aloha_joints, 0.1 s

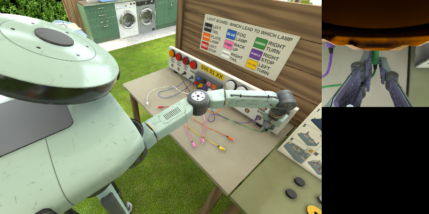R joints -4 100 91 51 -87 -85 -47, 918 -245 891, 27 1 -96, 0 -100 0, 13. Torso joints 612. Base. Camera 136 -345 1559, 43 60 -68, 81 -59 -1
[-0.076, 1.738, 1.588, 0.889, -1.512, -1.481, -0.820, 0.11, 0.612, 0.000, 0.000, 0.000]

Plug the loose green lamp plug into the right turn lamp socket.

[-0.071, 1.737, 1.588, 0.879, -1.511, -1.481, -0.814, 0.00, 0.612, 0.000, 0.000, 0.000]
